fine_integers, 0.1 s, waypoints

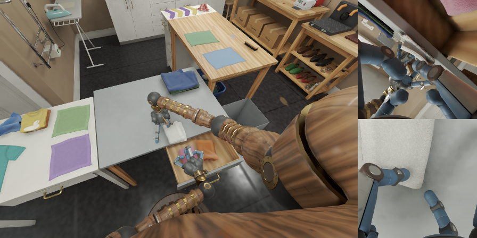R 673 -114 838, -7 -9 -99, 55 83 -11, 44, tips 0 -32 179, 145 0 159, 0 32 179, -146 0 157. L 430 -193 841, 94 2 -34, -35 5 -94, 15, tips 0 0 179, 34 0 132, 0 -35 132, -34 0 132. Base. Head -20 56. Camera 102 -26 1766, 52 -19 -83, -34 -94 0
67280,-11446,83781,-8883,-29640,1653,4410,0,-3163,17877,14487,20,15865,9,3207,17852,-14615,10,15743,42954,-19252,84099,-14277,14779,-9740,1539,0,48,17876,3404,-6,13237,23,-3451,13212,-3401,-17,13241,0,0,0,-3481,9772

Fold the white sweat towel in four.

67317,-10542,84034,-8787,-29624,1789,4431,0,-3137,17867,14692,21,15729,19,3219,17848,-14551,11,15755,42946,-19262,84102,-14264,14857,-9718,1536,0,42,17872,3417,-8,13228,23,-3463,13204,-3413,-21,13233,50,22,0,-3458,9772
